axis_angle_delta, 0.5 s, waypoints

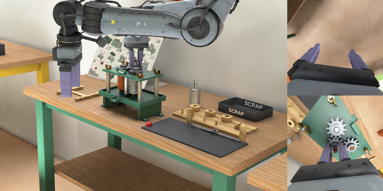R 420 -547 204, 0 0 -100, 94 35 0, 25. L 536 139 293, 0 0 -100, 0 100 0, 94. Camera 230 1414 673, 8 -95 -29, -100 -9 2

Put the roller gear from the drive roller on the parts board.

right position: -0.2 0.5 5.7; gripper: 1.5
left position: 0.0 0.0 0.0
